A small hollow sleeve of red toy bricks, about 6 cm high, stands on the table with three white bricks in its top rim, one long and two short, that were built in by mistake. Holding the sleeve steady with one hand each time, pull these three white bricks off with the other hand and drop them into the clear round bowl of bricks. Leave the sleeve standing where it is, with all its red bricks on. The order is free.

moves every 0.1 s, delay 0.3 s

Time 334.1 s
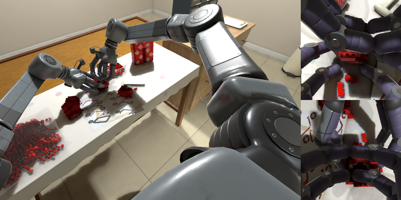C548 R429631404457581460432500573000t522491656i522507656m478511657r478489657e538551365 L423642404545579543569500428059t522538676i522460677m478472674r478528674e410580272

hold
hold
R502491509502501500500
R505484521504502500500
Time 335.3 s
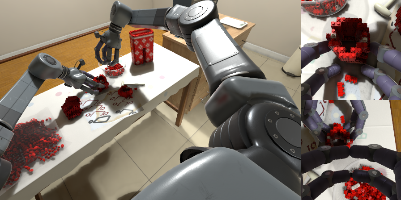C548 R435622428456586473436491576000t522491656i522507656m478511657r478489657e531551365 L423642404545579543569500428059t522538676i522460677m478472674r478528674e410580272

R502508508
R500502502501500500500
hold
hold
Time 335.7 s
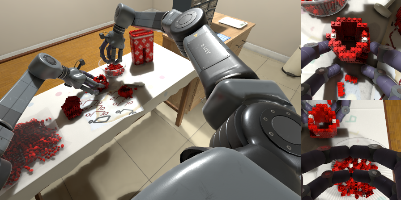C548 R437627437456587479438487578000t522491656i522507656m478511657r478489657e528555365 L423642404545579543569500428059t522538676i522460677m478472674r478528674e410580272

R500500500
Rt500500499i500499499m500497498r500503498
Rt500496500i500504500m500502499r500499499
Rt500492501i500510500m500506499r500494499
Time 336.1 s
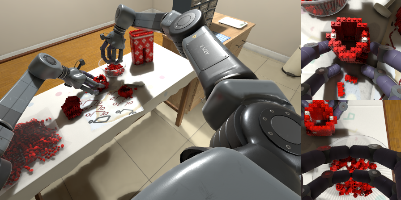C548 R437627437456587480438486577000t522491656i522507656m478511657r478489657e528555365 L423642404545579543569500428059t522538676i522460677m478472674r478528674e410580272

Rt500492501i500511501m500508500r500492500
Rt500495500i500508500m500506500
hold
hold
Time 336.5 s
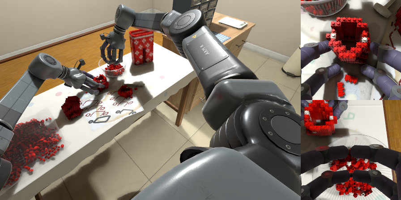C548 R437628437456587480438487577009t522485656i522513656m478514656r478486656e528555365 L423642404545579543569500428059t522538676i522460677m478472674r478528674e410580272

hold
hold
hold
hold
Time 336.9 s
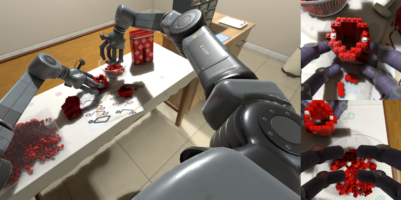C548 R437628437456587480438486577018t522481656i522518656m478518656r478481656e528555365 L423642404545579543569500428059t522538676i522460677m478472674r478528674e410580272

hold
R499496497499500501500
R498488493497499502500
R497481486495498503500
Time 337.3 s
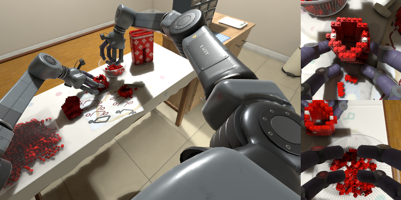C548 R437628437456587480438486577018t522481656i522519656m478518656r478481656e528555365 L423642404545579543569500428059t522538676i522460677m478472674r478528674e410580272

R494479478493498504500e511488500
R492481469491498504500
R490487461489497505500
R490495460489496506500
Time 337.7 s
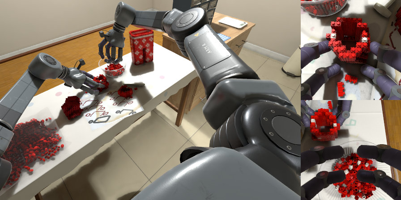C548 R436622433453585474437488577018t522481656i522519656m478518656r478481656e531551365 L423642404545579543569500428059t522538676i522460677m478472674r478528674e410580272

R490502462490497505500
R491506467491497505500
R493510472492497504500
R494512478493498503500
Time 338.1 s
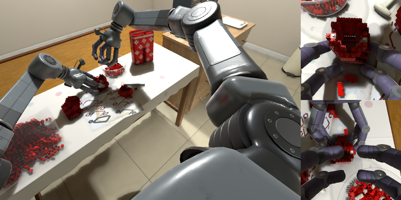C548 R431617416449576460435495575018t522481656i522519656m478518656r478481656e538550365 L423642404545579543569500428059t522538676i522460677m478472674r478528674e410580272

R496513484495499503500
R498510490497499502500
R499504496
R499500499
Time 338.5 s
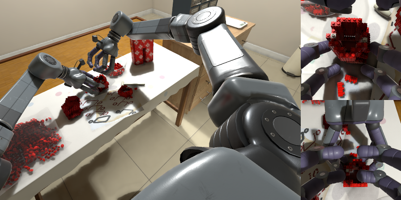C548 R428621404446569451432500574018t522481656i522519656m478518656r478481656e540554365 L423642404545579543569500428059t522538676i522460677m478472674r478528674e410580272

hold
hold
hold
hold
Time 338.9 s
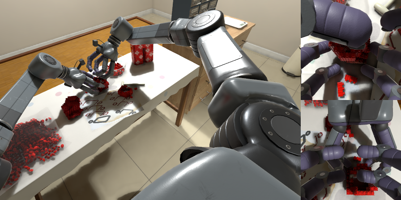C548 R427623402446567449432500573018t522481656i522519656m478518656r478481656e540555365 L423642404545579543569500428059t522538676i522460677m478472674r478528674e410580272

hold
hold
hold
R500507500
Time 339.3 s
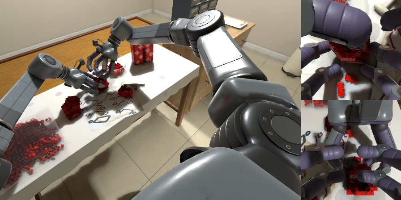C548 R427623402446567449432500573018t522481656i522519656m478518656r478481656e540555365 L423642404545579543569500428059t522538676i522460677m478472674r478528674e410580272

R500515499
R500517499500501500500
R500515500
R500511500
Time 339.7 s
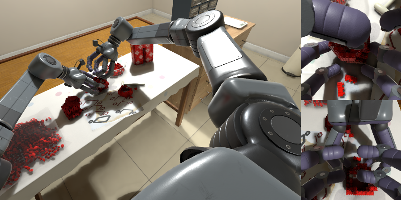C548 R427625402446567449432500573018t522481656i522519656m478518656r478481656e539556365 L423642404545579543569500428059t522538676i522460677m478472674r478528674e410580272

R500508500
hold
R500501499
hold
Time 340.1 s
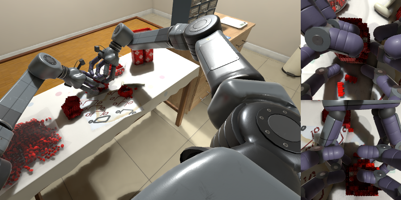C548 R427631402445567450432500574018t522481656i522519656m478518656r478481656e539558365 L423642404545579543569500428059t522538676i522460677m478472674r478528674e410580272

hold
Rt500504500i500498500m500497500r500503500
R500500500t500506500i500495500m500495500r500505500
Rm500495500r500505500
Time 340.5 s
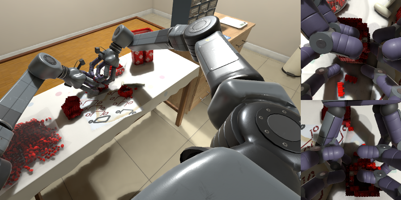C548 R428631402445567450432500574018t522481656i522519656m478518656r478481656e539559365 L423642404545579543569500428059t522538676i522460677m478472674r478528674e410580272

Rt500504500i500495500m500495500r500505500
Rt500503500i500495500m500495500r500505500
Rt500503500i500495500m500495500r500505500
Rt500503500i500495500m500498500r500506500
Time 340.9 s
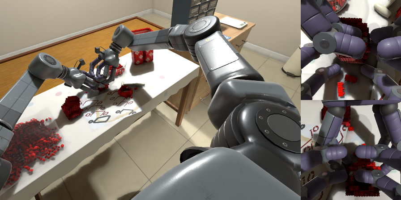C548 R428632402445567450432500574008t522487656i522514656m478514656r478486656e539559365 L423642404545579543569500428059t522538676i522460677m478472674r478528674e410580272

Rt500504500i500495500m500500499r500501499
Rt500504500m500500499
Rt500501499i500497498m500494497r500506497
Rt500500498i500498498m500495498r500505498
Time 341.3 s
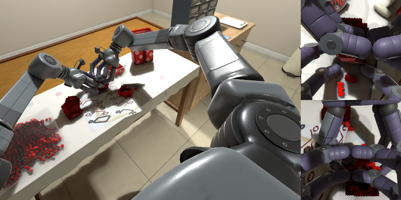C548 R428631402445567450432500574000t522491656i522509656m478511657r478490657e539559365 L423642404545579543569500428059t522538676i522460677m478472674r478528674e410580272

hold
Rt500500499
hold
hold
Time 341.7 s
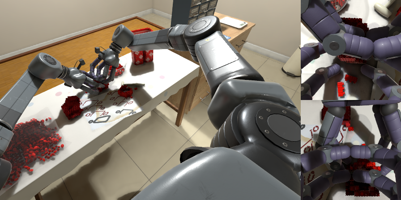C548 R428631402445567450432500574000t522491656i522507656m478511657r478490657e539559365 L423642404545579543569500428059t522538676i522460677m478472674r478528674e410580272

hold
R500499500
R500498500
R499498500
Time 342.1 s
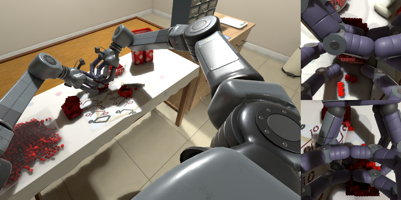C548 R428631402445567450432500574000t522491655i522507655m478511657r478490657e539558365 L423642404545579543569500428059t522538676i522460677m478472674r478528674e410580272

R499497500
R500496500
R500494500
R500493500
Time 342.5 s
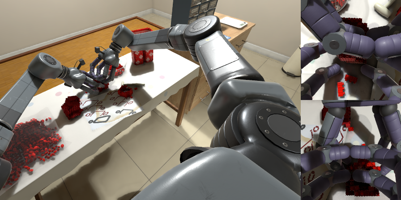C548 R427631402445567450432500574000t522491655i522507655m478511657r478490657e539558365 L423642404545579543569500428059t522538676i522460677m478472674r478528674e410580272

R500490499
R500487499
R500491500
hold
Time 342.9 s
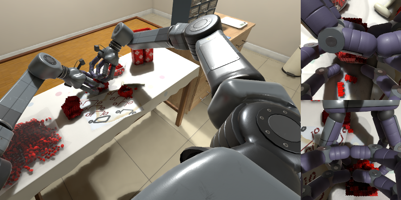C548 R427628402445567450432500574000t522491655i522507655m478511657r478490657e540557365 L423642404545579543569500428059t522538676i522460677m478472674r478528674e410580272

R500500500
hold
hold
R503493508502501499500
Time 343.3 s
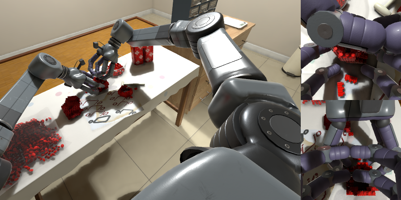C548 R427625402445567450432500574000t522491655i522507655m478511657r478490657e540556365 L423642404545579543569500428059t522538676i522460677m478472674r478528674e410580272

R505487517505502498500
R507485526507502497500
R508487532508502496500
R509492536509502495500e485490500
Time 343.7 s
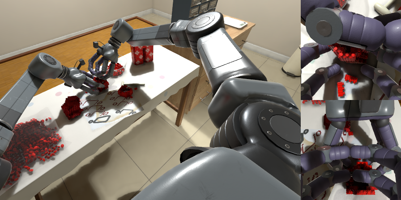C548 R428623405445569452433499574000t522491655i522507655m478511657r478490657e541554365 L423642404545579543569500428059t522538676i522460677m478472674r478528674e410580272

R510497537509502495500
R509502535509502496500
R508507531508503496500
R507511526507502496500
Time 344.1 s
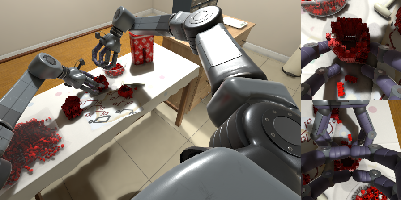C548 R432619419449577462435494576000t522491655i522507655m478511657r478490657e535551365 L423643404545579543569500428059t522538676i522460677m478472674r478528674e410580272

R506513521506502497500
R504513516506502498500
R503513512505502498500
R501508506
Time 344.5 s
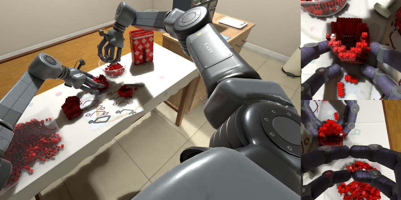C548 R436623433452583472437489577000t522491655i522507655m478511657r478490657e528554365 L423643404545579543569500428059t522538676i522460677m478472674r478528674e410580272

hold
hold
hold
hold
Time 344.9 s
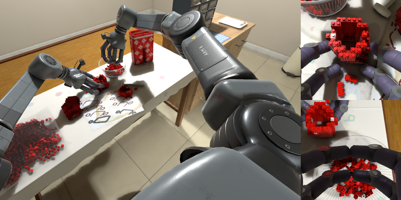C548 R437628437453586478438486577000t522491655i522507655m478511657r478490657e527556365 L423643404545579543569500428059t522538676i522460677m478472674r478528674e410580272

Rt500499500i500501499m500498498r500502498 Lt500496500i500507499
Rt500490501i500511501m500507499r500492499 Lt500501500i500501500
Rt500483502i500520501m500517499r500482499 Lt500501500i500498500m500498500r500502500
Rt500480501i500522501m500520500r500479500 Lt500502500i500497500m500497500r500503500
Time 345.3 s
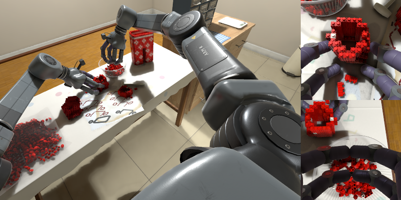C548 R437628437453586478438486577000t522491655i522507655m478511657r478490657e527555365 L423643404545579543569500428059t522538676i522460677m478472674r478528674e410580272

Lt500503500i500496500m500495500r500505500
Rt500494499 Lt500507500i500493500m500487501r500513501
Lt500511499i500490499m500481501r500518501
Lt500507499i500494499m500484501r500515501
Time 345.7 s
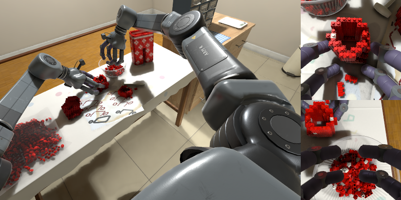C548 R437628437453586478438486577037t522471657i522527656m478528656r478472656e527555365 L423643404545579543569500428064t522541676i522458677m478470674r478530674e410580272

Lt500503500r500511501
Lm500496500r500507500
Lr500506500
hold
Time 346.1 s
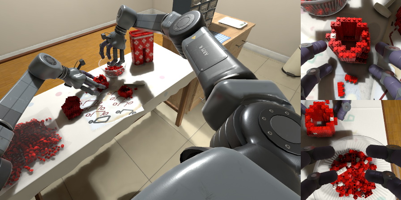C548 R437628437453586478438486577045t522468656i522532656m478532656r478468656e527555365 L423643404545579543569500428082t522551675i522449676m478452676r478547675e410580272

Lr500501500
hold
Lr500499500
hold
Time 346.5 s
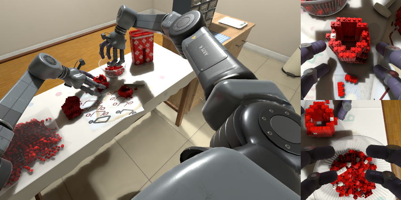C548 R437628437453586478438486577045t522468656i522532656m478532656r478468656e528555365 L423643404545579543569500428082t522551676i522449676m478450675r478553676e410580272

L499496499r500498501
L498490498
R500496500 L495482496
R500491500 L493475493r500499500
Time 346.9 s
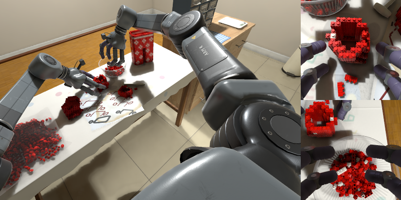C548 R437628437453586478438486577045t522468656i522532656m478532656r478468656e527555365 L423642404545579543569500428082t522551676i522449676m478450675r478552676e410579272

R500485500 L489470489
R500480499 L487466486
R500477499 L485464485
R500475500 L484464485
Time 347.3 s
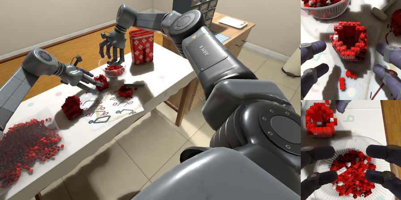C548 R437625437453586478438486577045t522468656i522532656m478532656r478468656e528554365 L421634402544579543569500428082t522551676i522449676m478450675r478551676e402577267

R501475500 L485468485
R500476500 L486472486
R500478500 L488476487
R500480500 L489479489
